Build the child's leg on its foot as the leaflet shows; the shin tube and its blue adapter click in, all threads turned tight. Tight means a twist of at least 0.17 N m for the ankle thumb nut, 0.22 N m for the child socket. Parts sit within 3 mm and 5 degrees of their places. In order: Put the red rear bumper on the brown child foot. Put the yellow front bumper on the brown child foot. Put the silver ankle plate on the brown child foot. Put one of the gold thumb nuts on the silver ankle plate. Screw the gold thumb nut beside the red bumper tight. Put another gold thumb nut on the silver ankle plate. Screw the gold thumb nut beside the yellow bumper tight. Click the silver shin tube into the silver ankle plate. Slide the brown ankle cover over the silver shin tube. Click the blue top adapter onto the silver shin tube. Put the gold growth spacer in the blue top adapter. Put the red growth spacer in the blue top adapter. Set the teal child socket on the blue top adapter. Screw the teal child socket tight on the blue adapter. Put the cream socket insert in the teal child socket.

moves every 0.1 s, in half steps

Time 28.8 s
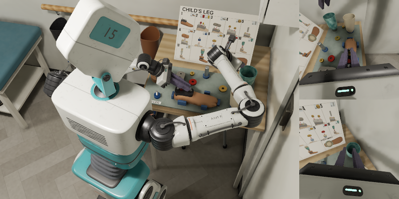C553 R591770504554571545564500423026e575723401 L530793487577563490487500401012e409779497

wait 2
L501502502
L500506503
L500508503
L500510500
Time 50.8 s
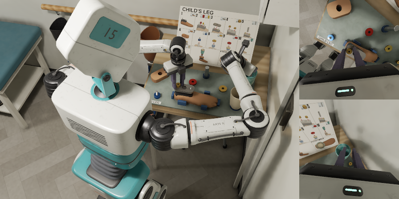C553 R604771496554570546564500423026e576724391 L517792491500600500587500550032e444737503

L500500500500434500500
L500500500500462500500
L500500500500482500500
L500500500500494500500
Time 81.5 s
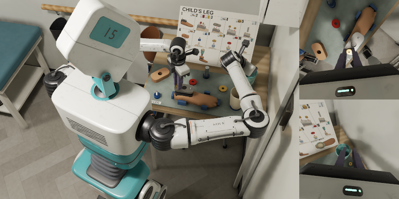C553 R604771496554570546564500423026e576724391 L517793491500600500537500407021e443733504

L500500500500606500500
L500500500500606500500
L500500500500606500500
L500500500500606500500
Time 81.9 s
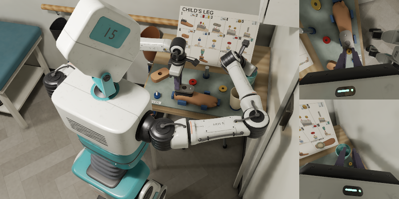C553 R604771496554570546564500423026e576724391 L517793491500600500467500405021e443731504

L500500500500608500500
L500500500500608500500
L500500500500600500500
L500500500500562500500
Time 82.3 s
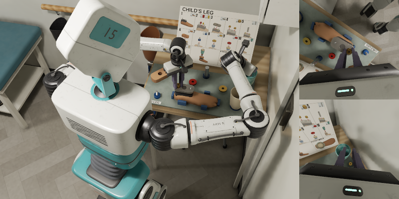C553 R604771496554570546564500423026e576724391 L517793491500600500406500467021e443730504

hold
hold
hold
L500500500500518500500
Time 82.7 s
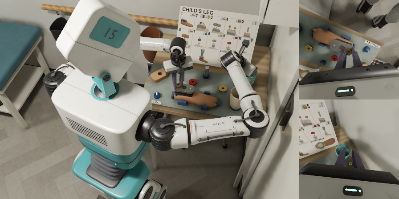C553 R604771496554570546564500423026e576724391 L517793491500600500403500475021e443729504

L500500500500538500500
L500500500500544500500
L500500500500544500500
L500500500500544500500
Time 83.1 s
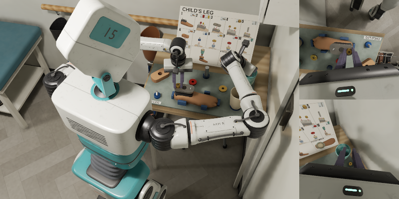C553 R604771496554570546564500423026e576724391 L517793491500600500400500506021e443729504

L500500500500544500500
L500500500500544500500
L500500500500544500500
L500500500500544500504
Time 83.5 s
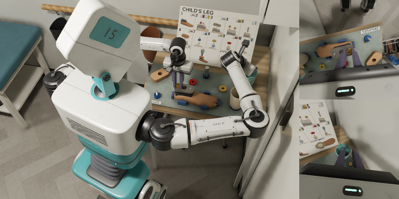C553 R604771496554570546564500423026e576724391 L517793491500600500406500535021e443729505

L500500500500544500500
L500500500500500500500
hold
hold
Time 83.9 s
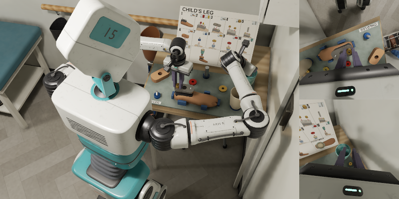C553 R604771496554570546564500423026e576724391 L517793491500600500412500547020e443728505

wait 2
L500500500500502500500
L500500500500516500500
L500500500500534500500
L500500500500542500500
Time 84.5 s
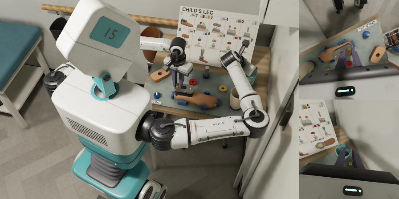C553 R604771496554570546564500423026e576724391 L517793491500600500418500557021e443728505

L500500500500542500500
L500500500500484500500
hold
hold
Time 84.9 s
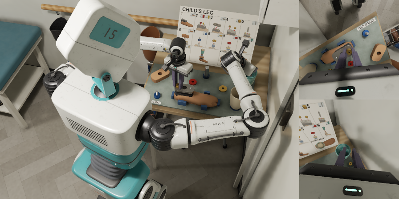C553 R604771496554570546564500423026e576724391 L517793491500600500419500559021e443728505

hold
hold
L500500500500508500500
L500500500500520500500
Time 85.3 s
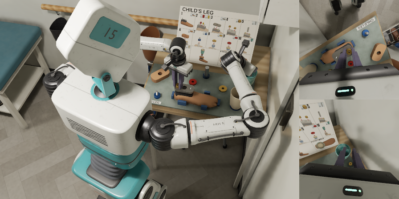C553 R604771496554570546564500423026e576724391 L517793491500600500420500560020e443728505

L500500500500526500500
L499500498500526500500
hold
L500500497500508500500
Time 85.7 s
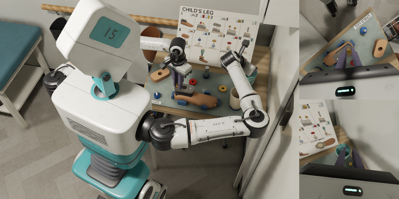C553 R604771496554570546564500423026e576724391 L517793491500600500430500571021e443728505

hold
hold
L500500497500502500511
hold
hold
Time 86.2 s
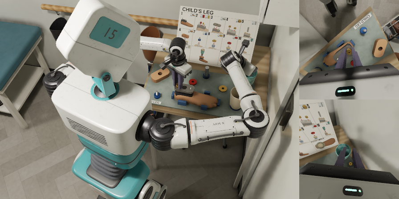C553 R604771496554570546564500423026e576724391 L517793491500600501430500571021e443728505

hold
hold
hold
L500500503498478501500
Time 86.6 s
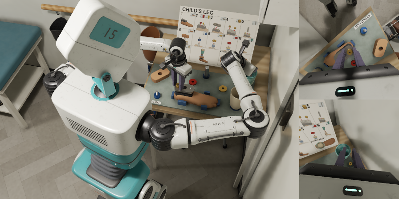C553 R604771496554570546564500423026e576724391 L517793491500600501431500572032e443728505

L501500502500436500500
L500500500500408500500
L499500498500400500500
L500500500500398500500
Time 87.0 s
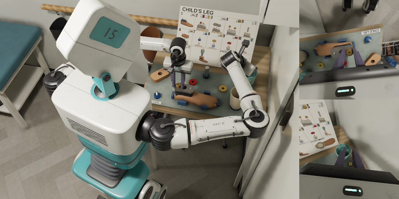C553 R604771496554570546564500423026e576724391 L517793491500600500402500520032e443728504

L500500500500400500500
L500500500500400500500
L500500500502398499500
L500500500502398499500
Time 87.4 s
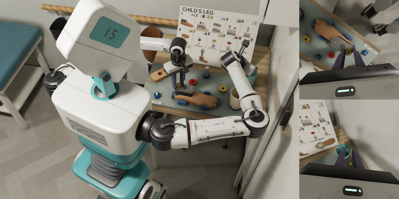C553 R604771496554570546564500423026e576724391 L517793491500600500416500446032e443728504

L500500500499398498500
L501500502499398498500e500512500
L501500502500400500500
L500500500500416500500
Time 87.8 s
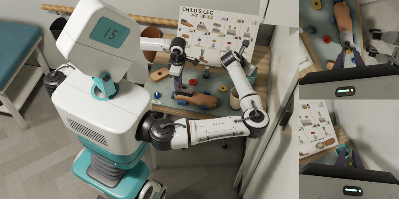C553 R604771496554570546564500423026e576724391 L517793491500600500478500402032e443730504

L500500500500448500500
L500500500500474500500
L500500500500488500500
hold
